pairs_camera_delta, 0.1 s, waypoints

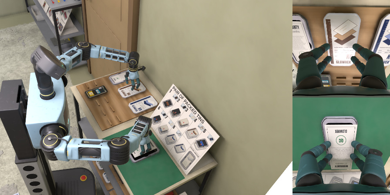R -26 279 1695, -7 68 73, -49 -66 57, 47, tips 19 -32 131, 19 32 131, -19 32 131, -19 -32 131. L -93 -86 2003, -8 68 73, 51 65 -56, 53, tips 19 35 131, 19 -34 131, -19 -34 131, -19 34 131. Base. Camera 1474, 7 -68 -73

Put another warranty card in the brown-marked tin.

R: position x=+2 y=+10 z=+5 rotation rx=-0.2 ry=+0.2 rz=-0.1 grip=-15 thumb thumb_x=+0 thumb_y=+8 thumb_z=-1 index index_x=+0 index_y=-11 index_z=-2 middle middle_x=+0 middle_y=-11 middle_z=-2 ring ring_x=+0 ring_y=+12 ring_z=-2 | L: position x=+0 y=+0 z=+0 rotation rx=+0.2 ry=+0.1 rz=+0.1 grip=+1 thumb thumb_x=+0 thumb_y=+1 thumb_z=+0 index index_x=+0 index_y=+0 index_z=+0 middle middle_x=+0 middle_y=+0 middle_z=+0 ring ring_x=+0 ring_y=+0 ring_z=+0 | base forward=+0 left=-1 turn_left=+0.0
